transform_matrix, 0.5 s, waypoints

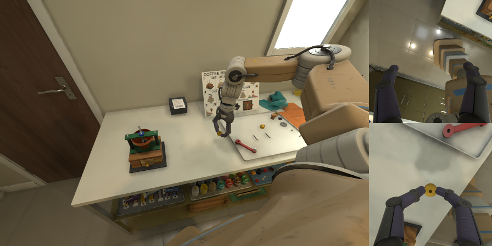R 351 -464 119, 0 1 -100, -100 8 0, 18, tips 0 -17 145, 0 17 146. L 314 288 441, 0 1 -100, 0 -100 -1, 126, tips 0 75 146, 0 -74 147. Base. Head -36 42. Camera 83 -58 592, 61 -43 -67, -58 -81 -1
right matrix: -0.077 -0.997 0.003 0.351 -0.997 0.077 0.014 -0.464 -0.014 -0.002 -1.000 0.119; gripper: 0.018; thumb: 0.000 -0.017 0.145; index: 0.000 0.017 0.146
left matrix: 1.000 -0.002 0.001 0.314 -0.002 -1.000 0.009 0.288 0.001 -0.009 -1.000 0.441; gripper: 0.126; thumb: 0.000 0.075 0.146; index: 0.000 -0.074 0.147
base: 0.000 0.000 0.000
head: -0.623 0.729

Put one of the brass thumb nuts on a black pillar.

right matrix: -0.074 -0.997 0.001 0.355 -0.997 0.074 0.003 -0.453 -0.003 -0.001 -1.000 0.123; gripper: 0.003; thumb: 0.000 0.003 0.136; index: 0.000 -0.013 0.132
left matrix: 1.000 0.000 -0.003 0.318 0.000 -1.000 -0.002 0.302 -0.003 0.002 -1.000 0.437
base: 0.026 0.053 0.105
